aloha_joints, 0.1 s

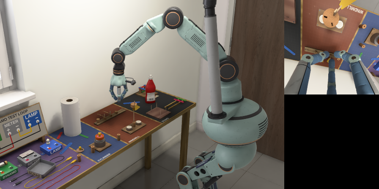R joints -33 34 90 -8 46 -37, 447 296 170, 2 0 -100, 26 97 1, 16, tips 0 -16 146, 14 8 147, -14 8 146. Torso joints 219. Camera -777 1593 1021, 57 -70 -42, -77 -63 0
[-0.569, 0.598, 1.573, -0.147, 0.808, -0.643, 0.11, 0.000, -0.016, 0.146, 0.014, 0.008, 0.147, -0.014, 0.008, 0.146, 0.219]

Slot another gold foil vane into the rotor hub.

[-0.533, 0.747, 1.375, -0.124, 0.855, -0.595, 0.11, 0.000, -0.016, 0.146, 0.014, 0.008, 0.147, -0.014, 0.009, 0.147, 0.219]
